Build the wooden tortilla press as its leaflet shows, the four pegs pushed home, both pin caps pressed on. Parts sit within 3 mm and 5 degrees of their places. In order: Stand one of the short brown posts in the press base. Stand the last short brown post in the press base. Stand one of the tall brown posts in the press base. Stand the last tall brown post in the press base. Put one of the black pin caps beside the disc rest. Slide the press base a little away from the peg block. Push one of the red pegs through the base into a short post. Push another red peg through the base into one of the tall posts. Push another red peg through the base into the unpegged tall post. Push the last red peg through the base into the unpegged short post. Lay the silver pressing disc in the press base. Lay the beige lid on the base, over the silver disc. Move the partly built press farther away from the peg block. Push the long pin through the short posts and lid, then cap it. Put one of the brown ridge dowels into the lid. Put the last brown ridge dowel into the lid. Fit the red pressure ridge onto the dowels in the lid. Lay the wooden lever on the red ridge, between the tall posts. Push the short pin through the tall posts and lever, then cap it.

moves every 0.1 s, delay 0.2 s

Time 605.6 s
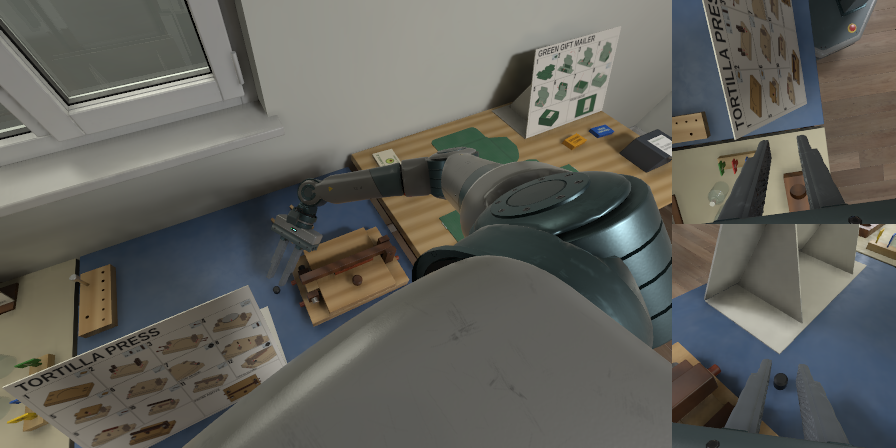C557 R460692324459564435416501554030e565617355 L372621240500600500540500408032e354545157 E461557

hold
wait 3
R502499500
hold
hold
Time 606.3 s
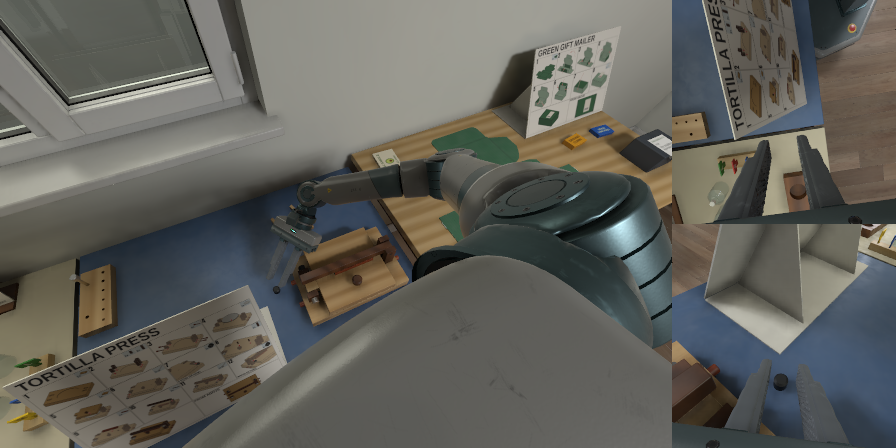C557 R460692324459564435416500554030e566617355 L372621240500600500540500408032e354545157 E461557

hold
R500502499500500501500
R499506498
R498511495
R497515493
